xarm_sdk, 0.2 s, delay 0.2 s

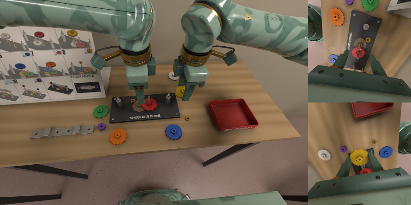R 461 -127 88, 0 1 -100, -100 0 0, 52. L 459 14 100, 0 1 -100, 100 1 0, 63. Base. Camera 201 -7 402, 57 -5 -82, -9 -100 0
right.set_servo_cartesian([461.4, -126.9, 87.5, -180.0, 0.4, -90.0])
right.set_gripper_position(401)
left.set_servo_cartesian([458.7, 14.4, 99.7, 179.8, -0.4, 90.7])
left.set_gripper_position(486)
base.move(0.0, 0.0, 0.0)

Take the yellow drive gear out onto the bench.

right.set_servo_cartesian([460.2, -154.5, 22.1, -180.1, 0.1, -90.0])
right.set_gripper_position(332)
left.set_servo_cartesian([460.0, -11.8, 85.6, 179.4, 0.1, 90.7])
base.move(0.0, -0.1, 0.0)
